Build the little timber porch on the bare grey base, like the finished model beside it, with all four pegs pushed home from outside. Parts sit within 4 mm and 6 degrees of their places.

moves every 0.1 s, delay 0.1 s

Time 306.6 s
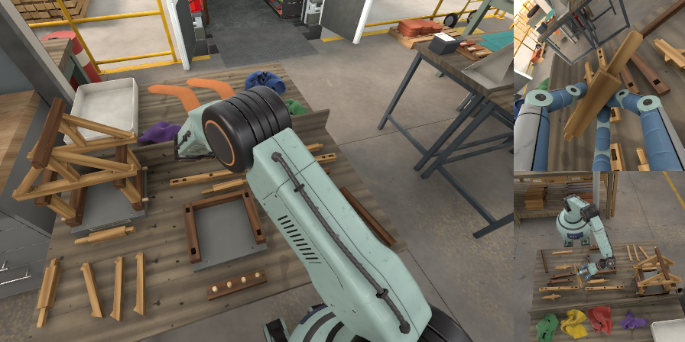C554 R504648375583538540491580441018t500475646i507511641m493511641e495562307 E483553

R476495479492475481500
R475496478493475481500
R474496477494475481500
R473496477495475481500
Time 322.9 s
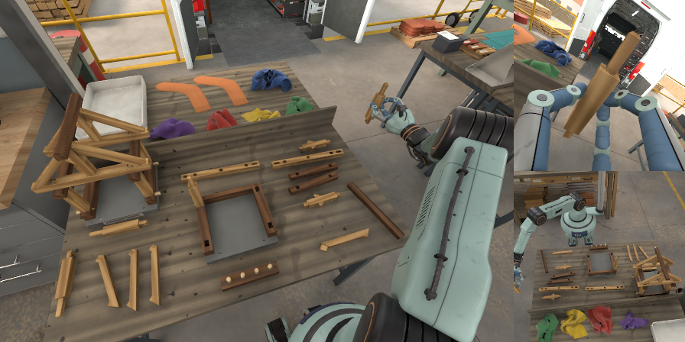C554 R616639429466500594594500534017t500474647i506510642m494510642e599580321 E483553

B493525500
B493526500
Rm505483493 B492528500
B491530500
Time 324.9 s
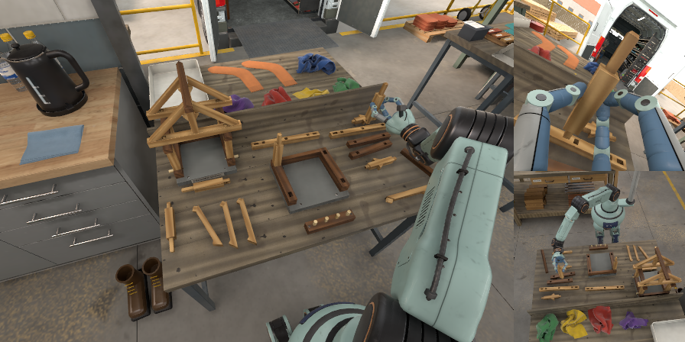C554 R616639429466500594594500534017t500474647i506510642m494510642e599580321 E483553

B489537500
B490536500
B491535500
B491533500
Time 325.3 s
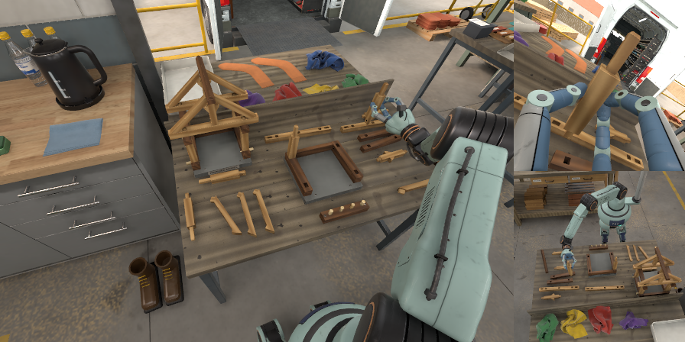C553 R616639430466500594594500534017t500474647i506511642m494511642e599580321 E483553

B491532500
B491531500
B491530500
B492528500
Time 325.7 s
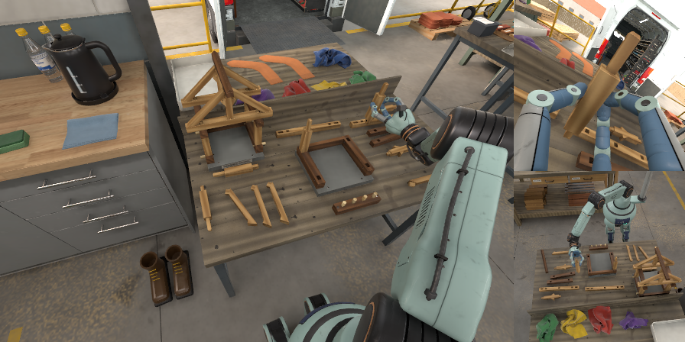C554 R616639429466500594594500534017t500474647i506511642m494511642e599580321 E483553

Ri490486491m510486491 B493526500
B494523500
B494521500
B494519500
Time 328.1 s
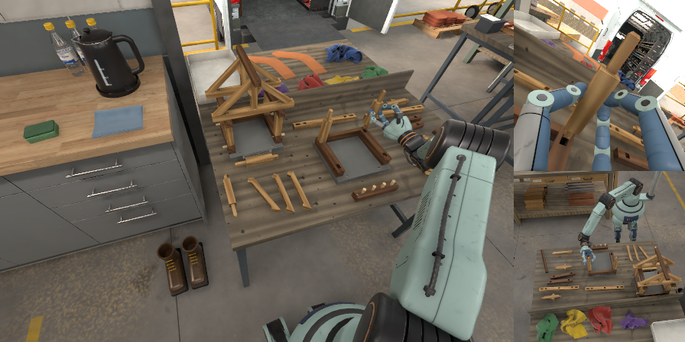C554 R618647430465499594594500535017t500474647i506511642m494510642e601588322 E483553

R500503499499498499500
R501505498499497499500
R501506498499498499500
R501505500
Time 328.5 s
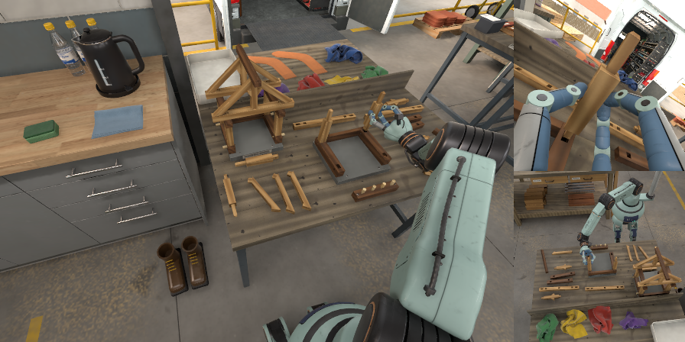C554 R618649429462501593593499538017t500474647i506511642m494510642e602590322 E483553

R500503500i490485491
R500504500
R500506500
R500508500
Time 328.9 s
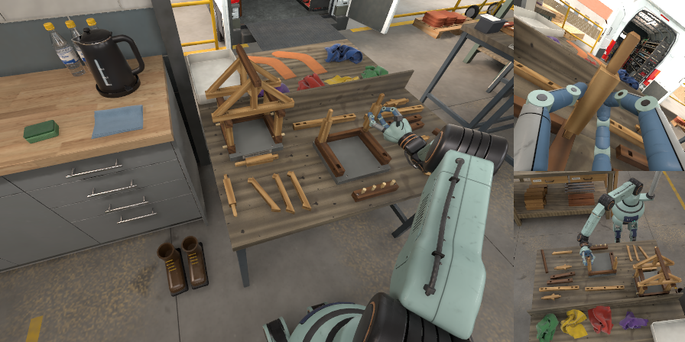C554 R618651430462501593593499538017t500474647i506510642m494510642e602591322 E483553

R500508500
R500508500
R500508500
R500508500
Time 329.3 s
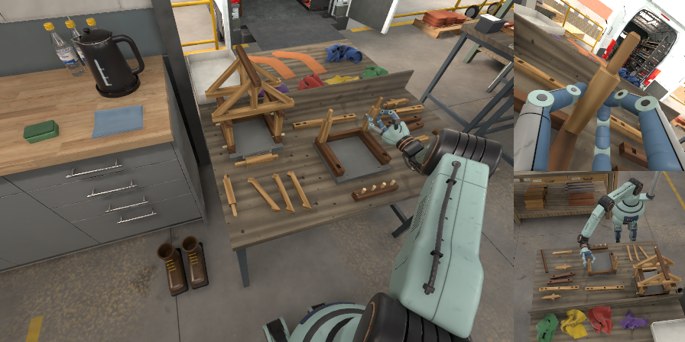C554 R618655430462501592592499538017t500474647i506510642m494510642e603595322 E483553

R500506500
R500504500
hold
R500502500500500500500
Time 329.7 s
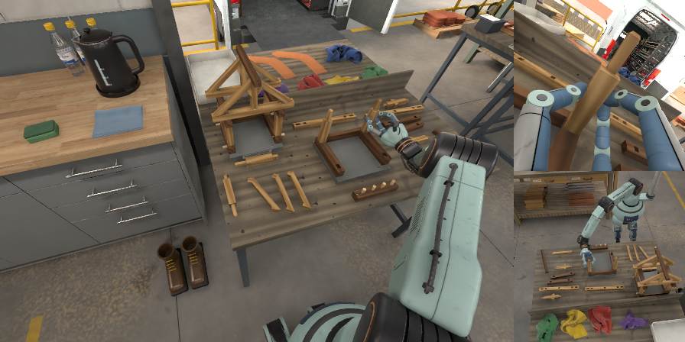C553 R618656430462501592592499538017t500474647i506510642m494510642e603596322 E483553

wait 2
Rt500512496i494493496m505493496
Rt500501500i499500500m501500500
Rt500498500i502501500m498501500
Rt500496499i504502500m496502500
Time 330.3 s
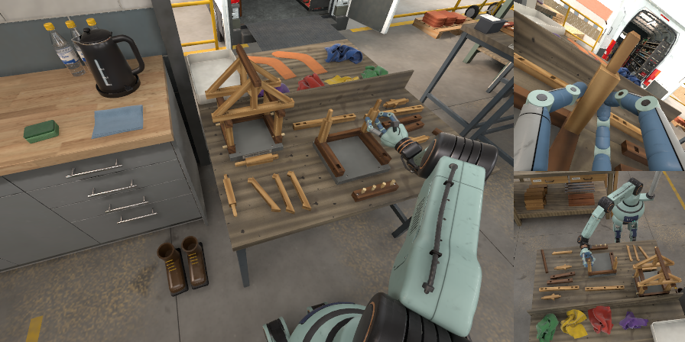C554 R618657430462501592592499538020t500472648i507512643m493511643e603597322 E483553

Rt500491499i514506501m486505501
Rt500489499i520507503m480507503
Rt500495499i517505503m483505503
Rt500501499i511502502m489502502
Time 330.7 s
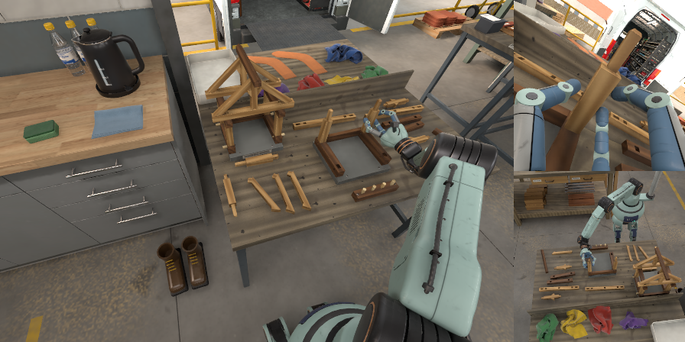C554 R618657430462501592592499538048t500462647i524517645m476517645e603597322 E483553

R501500496t500504500i505500501m495500501
R504500489m497500501
R507499483
R508497479
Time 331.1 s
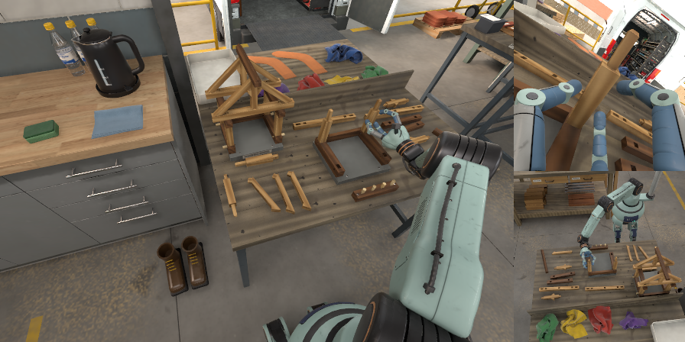C554 R619657425462501593593499538051t500466646i529517646m471517646e604594321 E483553

R505493477
R500486477
R494477475
R486467472
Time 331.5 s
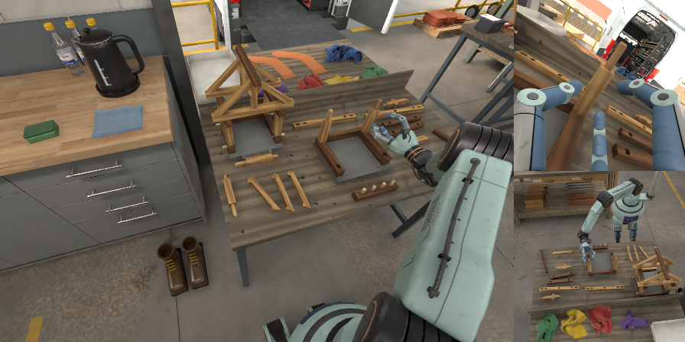C554 R620651414462501593593499538051t500466646i529517646m471517646e605582318 E483553

R480461470497495500500
R474459470492488499500
R467461473487483497500
R459466476484479495500
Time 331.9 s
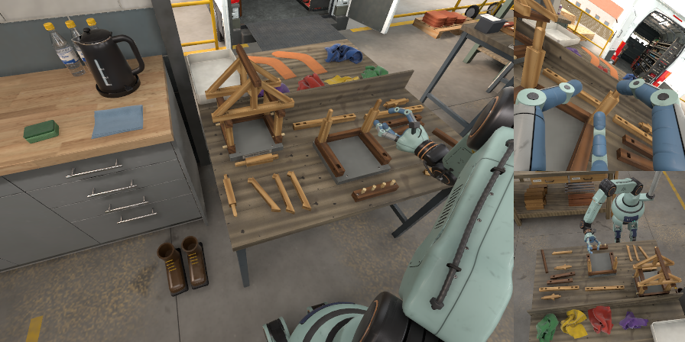C554 R608634402450512586587502550051t500466646i529517646m471517646e600559311 E483553

R453473480482477493500
R449481484481476490500
R446488487481476488500
R443493490481477485500
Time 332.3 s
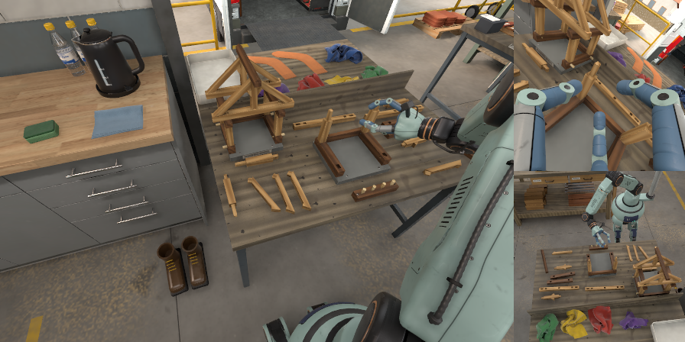C554 R585626393429540558566508575051t500466646i529517646m471517646e588543307 E483553

R442496492483477482500
R442497494485477480500
R441499494488478478500
R440501494491479477500
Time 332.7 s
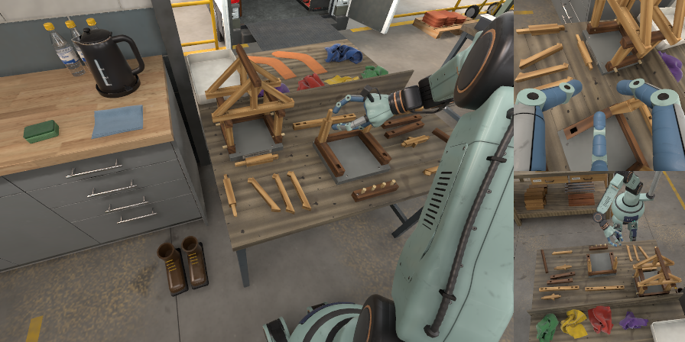C554 R560626388433571522541511591051t500466646i529517646m471517646e571536307 E483553

R441505496494480476500
R441512498498481476500
R444520502502481476500
R449527506504482478500
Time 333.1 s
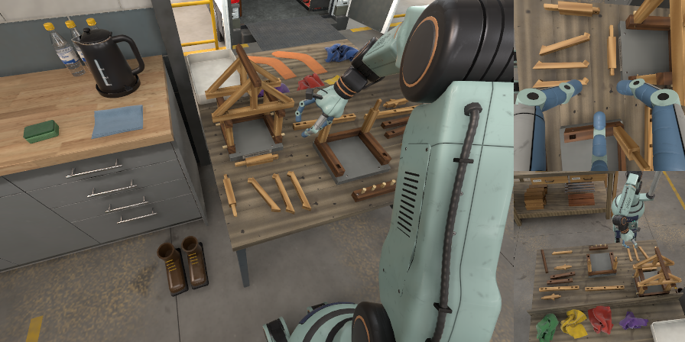C554 R535632387460592503516504599051t500466646i529517646m471517646e553535309 E483553

R454535510507484480500
R460541514509485483500
R465545515510486486500
R470548516510487488500
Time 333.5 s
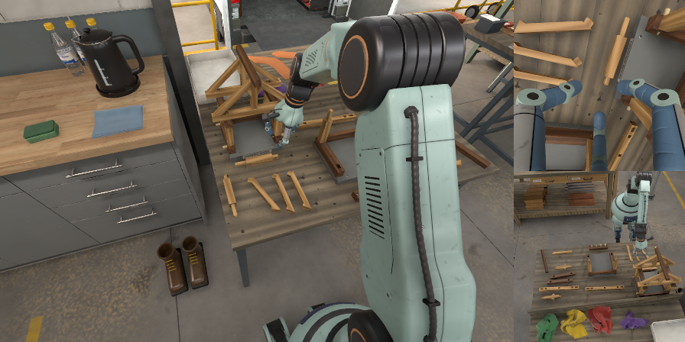C554 R517649393485599508492491599051t500466646i529517646m471517646e538543315 E483553

R476545515509489490500
R482541513508491493500
R489532510506494496500
R495524507504497498500
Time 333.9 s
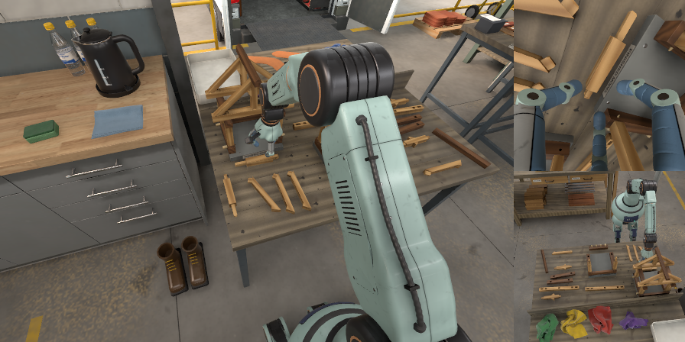C554 R508667399494598517476482595051t500466646i529517646m471517646e530553321 E483553

R498515504
R500507501
hold
R501500500500500500500
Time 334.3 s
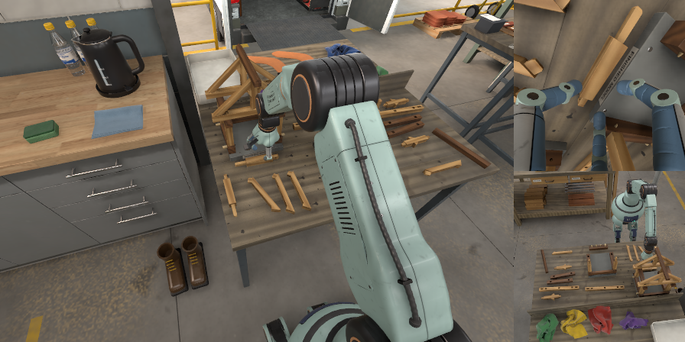C554 R508671400495598519475480595051t500466646i529517646m471517646e529556323 E483553

hold
R500504501t500502500i498498500m503498500
R499512502t500509498i490494497m511494497
R499517503t500504499i496497499m504497499
R500517503t500510497i488493496m512493496
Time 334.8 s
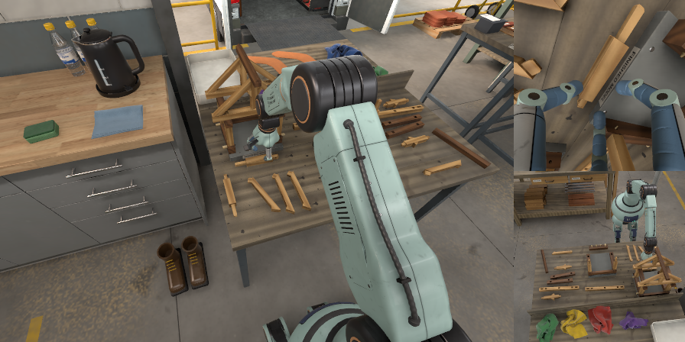C554 R507674401495598519475480595040t500471646i524514645m476514645e529559325 E483553

R500514503t500497501i504502502m496502502
R499512503m495503502
R499511502
R500511502
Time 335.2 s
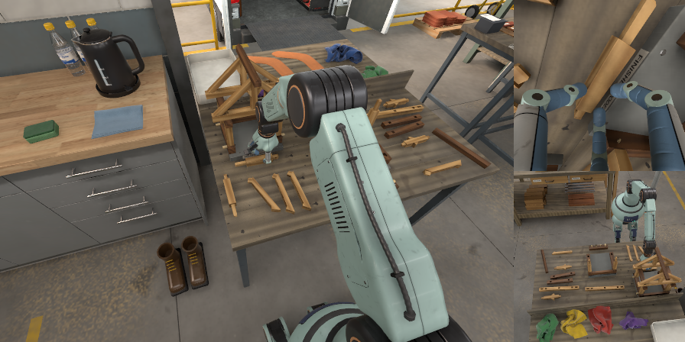C554 R507680402495598519475480595042t500471646i525514646m476514646e529564327 E483553

R500509502
hold
R500500499
R500499498
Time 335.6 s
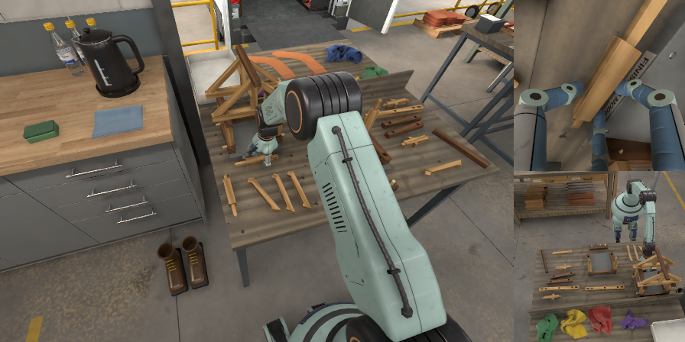C554 R507683403495598519475480595045t500469646i526515647m474515647e528566327 E483553

R500500498
hold
hold
R500500501
hold
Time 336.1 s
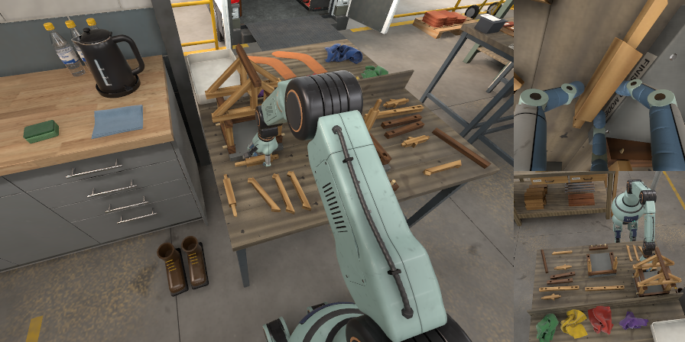C554 R507683402495598519475480595045t500469646i526515647m474515647e528565327 E483553

R500501501
hold
hold
hold
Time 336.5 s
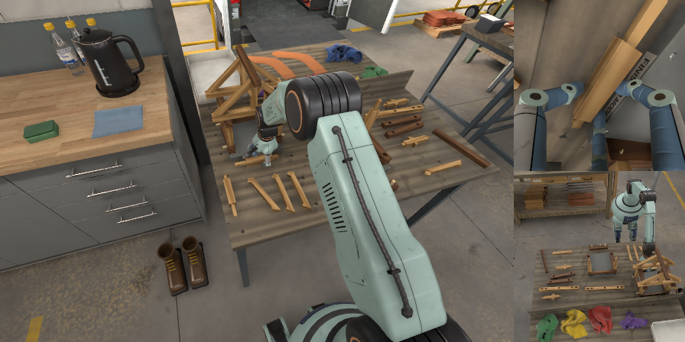C554 R507683403495598519475480595045t500469646i526515647m474515647e528566327 E483553

Rt500511500i490494500m510494500
hold
Rt500511500i490494500m510494500
Rt500505497i494496496m506495496
Rt500512493i487490491m513490491
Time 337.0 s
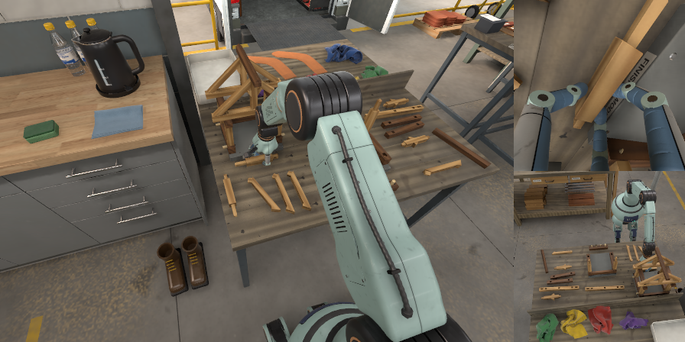C554 R507683403495598519475480595032t500475648i519513648m481513648e528566327 E483553

Rt500518489i482486486m519486486
R500496500t500519490i486488490m514488490
R500489500t500523490i491487494m509487494
R501485499t500522491i496487497m503487497
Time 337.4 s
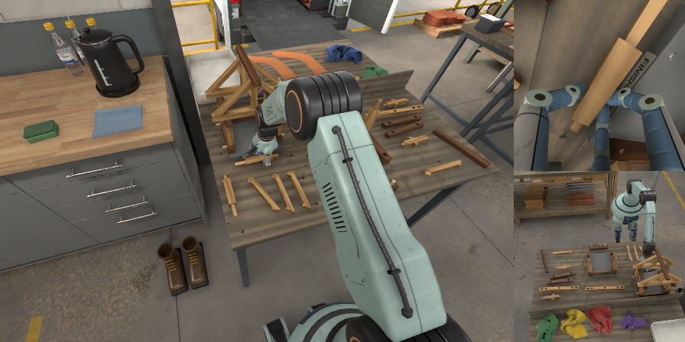C554 R507682403495598519475480595019t500474646i508511641m493511641e529564327 E483553

R502484497t500521491i497486497m502486497
R504481494499501500500
R509477491498502500500t500522490i498485495m501485496
R516471491495504502500i499484495m501485496
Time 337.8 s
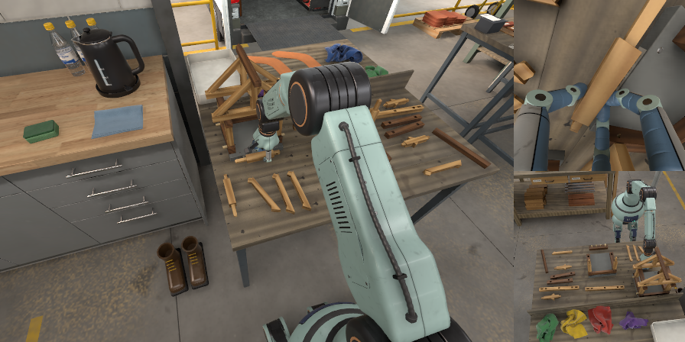C554 R509674401495598518476481595018t500474646i508510642m492510642e530557323 E483553

R524464492491507505500t500521491i490488492m510488492
R533460493488510508500
R540460494486513510500
R546464495485515514500
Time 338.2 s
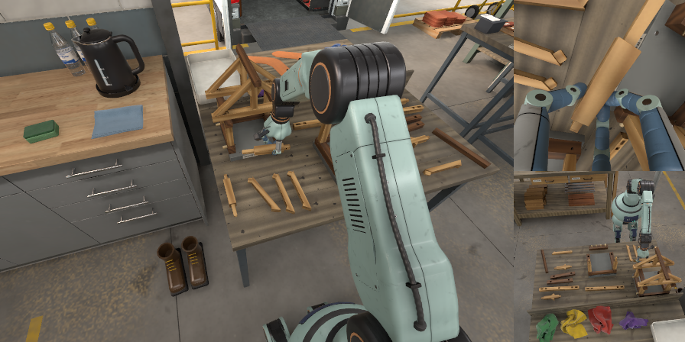C554 R520659397488599506489493599018t500474646i507510642m493510642e541549321 E483553

R552470497486516517500
R556479498488517520500
R559486498490518523500
R560492498494518525500
